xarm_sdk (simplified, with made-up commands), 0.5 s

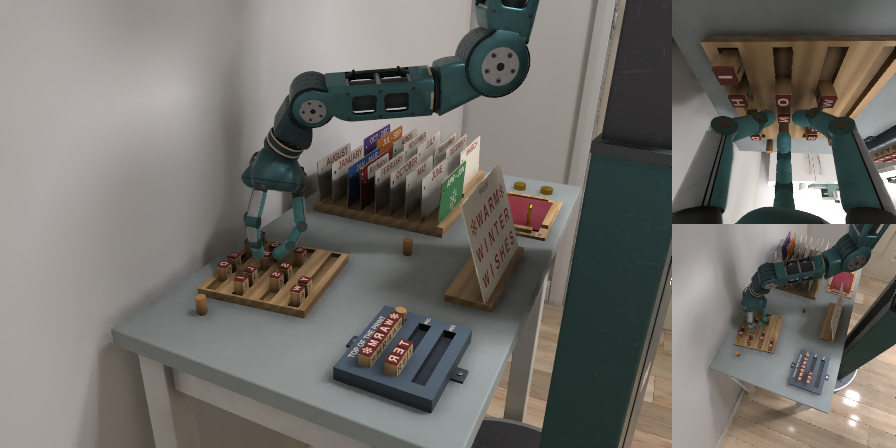R 352 267 44, -11 39 -91, -96 21 20, 24, tips 0 -20 153, 17 10 152, -18 10 152. Base. Camera -238 854 472, 55 -72 -43, -80 -60 -1
arm.set_servo_cartesian([351.6, 266.8, 43.7, 167.4, 20.4, -106.9])
arm.set_gripper_position(136)
arm.move_thumb(0.0, -20.3, 152.6)
arm.move_index(17.3, 10.0, 152.0)
arm.move_middle(-17.5, 10.1, 152.2)
base.move(0.0, 0.0, 0.0)

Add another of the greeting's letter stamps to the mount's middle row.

arm.set_servo_cartesian([351.6, 266.8, 40.7, 167.5, 20.4, -106.9])
arm.set_gripper_position(96)
arm.move_thumb(0.0, -17.4, 152.5)
arm.move_index(15.7, 9.7, 152.4)
arm.move_middle(-15.6, 8.6, 152.7)
base.move(0.1, 0.0, 0.0)
